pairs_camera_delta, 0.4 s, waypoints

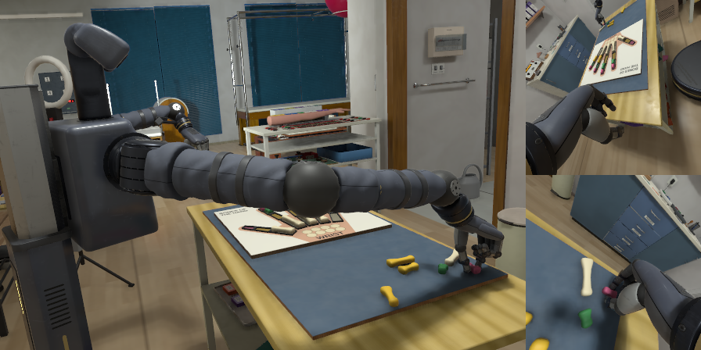R 462 198 924, 8 97 22, 95 -14 29, 6, tips 15 31 124, 16 61 126, 6 43 74, -10 40 66, -22 39 59. L -253 -47 1615, 8 97 23, -79 -8 61, 20, tips 15 -23 125, 15 -71 126, 7 -44 74, -10 -41 66, -21 -39 60. Base. Camera 463, -8 -97 -23

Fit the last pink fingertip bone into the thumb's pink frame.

R: position x=-1 y=-2 z=+0 grip=-6 thumb thumb_x=+0 thumb_y=+6 thumb_z=-2 index index_x=+1 index_y=-8 index_z=-2 middle middle_x=+0 middle_y=+0 middle_z=+0 ring ring_x=+0 ring_y=+0 ring_z=-1 little little_x=+1 little_y=+0 little_z=-1 | L: grip=-1 thumb thumb_x=+0 thumb_y=+0 thumb_z=+0 index index_x=-1 index_y=-1 index_z=+0 middle middle_x=+0 middle_y=+0 middle_z=+0 ring ring_x=+0 ring_y=+0 ring_z=+0 little little_x=+0 little_y=+0 little_z=+0 | base forward=+0 left=+0 turn_left=+0.0
